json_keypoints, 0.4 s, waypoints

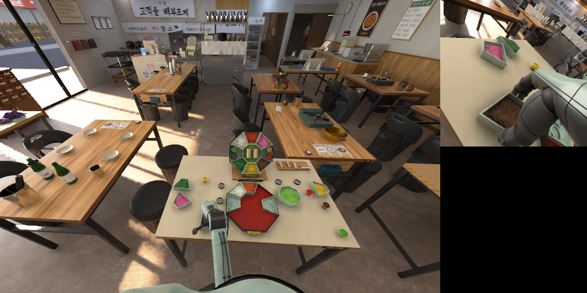R 351 335 839, 0 0 -100, 56 83 0, 76, tips 19 9 149, 30 104 150, 8 104 149, -13 48 72. Base. Head 38 40. Camera 97 53 1684, 60 47 -64, 61 -79 0
{"arm": {"points": [350.8, 335.7, 958.8, 323.6, 295.7, 839.0, 377.8, 375.1, 838.7], "thumb": [19.3, 9.1, 148.6], "index": [30.4, 104.4, 150.0], "middle": [8.5, 104.4, 149.5], "ring": [-13.3, 48.3, 72.3]}, "base": [0.0, 0.0, 0.000], "head": [0.662, 0.698]}

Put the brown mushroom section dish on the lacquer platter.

{"arm": {"points": [350.1, 335.2, 969.4, 327.1, 301.2, 849.5, 373.0, 368.6, 849.4], "thumb": [19.6, 23.9, 147.8], "index": [29.7, 96.9, 150.1], "middle": [8.4, 95.9, 148.5], "ring": [-13.3, 49.5, 68.8]}, "base": [-0.1, 0.0, 0.000]}
